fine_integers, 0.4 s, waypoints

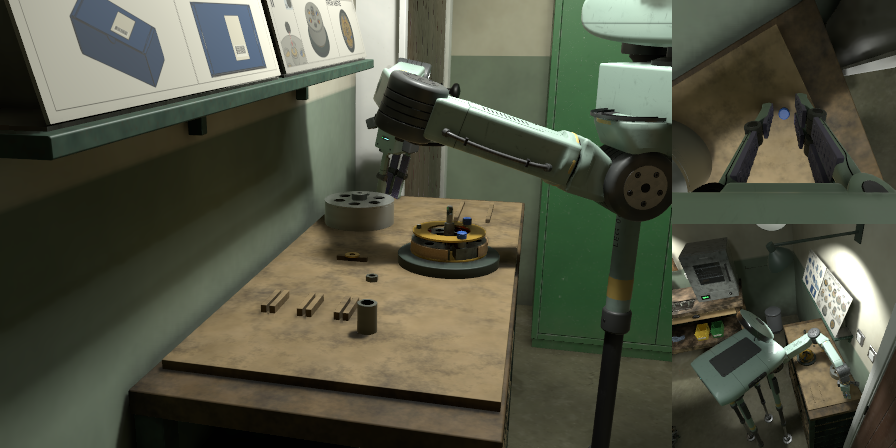R 439 -493 895, 12 -20 -97, -87 -50 -1, 27. Camera 997 931 1244, -29 -92 -27, -95 30 -1
43916,-49327,89521,26022,-15131,3177,2740

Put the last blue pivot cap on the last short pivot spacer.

43906,-49330,89521,26026,-15133,3191,745
